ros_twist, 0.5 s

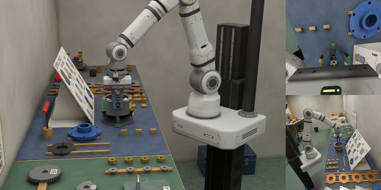R 457 -143 93, -1 0 -100, 77 -64 -1, 17. Base. Camera 1477 1013 611, -68 -67 -29, -71 71 1

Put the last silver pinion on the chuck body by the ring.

twist: {linear: {x: -0.002, y: -0.003, z: 0.000}, angular: {x: 0.00, y: 0.00, z: 0.00}}
gripper: {position: 0.000}
cmd_vel: {linear: {x: 0.000, y: 0.000}, angular: {z: 0.000}}
